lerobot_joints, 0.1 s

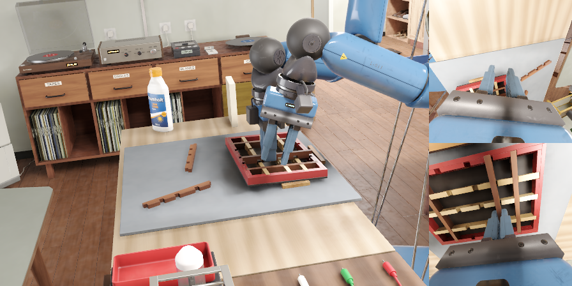R joints -18 5 102 1 -104 29, 451 -90 51, 5 3 -100, 18 98 3, 8. L joints -20 8 109 0 -100 -98, 505 58 118, 28 -10 -96, 84 -46 29, 27. Torso joints 608. Base. Camera 884 856 499, -29 -88 -37, -94 34 -8
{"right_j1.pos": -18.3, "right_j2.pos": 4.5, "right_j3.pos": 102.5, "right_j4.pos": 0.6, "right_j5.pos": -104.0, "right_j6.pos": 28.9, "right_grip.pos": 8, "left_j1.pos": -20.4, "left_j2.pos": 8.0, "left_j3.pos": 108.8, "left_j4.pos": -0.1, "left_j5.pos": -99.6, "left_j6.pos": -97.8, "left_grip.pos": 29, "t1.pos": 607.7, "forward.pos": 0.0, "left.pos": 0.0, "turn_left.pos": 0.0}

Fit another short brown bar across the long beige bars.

{"right_j1.pos": -18.3, "right_j2.pos": 4.4, "right_j3.pos": 101.7, "right_j4.pos": 0.5, "right_j5.pos": -103.1, "right_j6.pos": 28.9, "right_grip.pos": 0, "left_j1.pos": -20.4, "left_j2.pos": 8.0, "left_j3.pos": 108.8, "left_j4.pos": -0.1, "left_j5.pos": -99.6, "left_j6.pos": -97.8, "left_grip.pos": 29, "t1.pos": 607.7, "forward.pos": 0.1, "left.pos": 0.1, "turn_left.pos": 0.0}
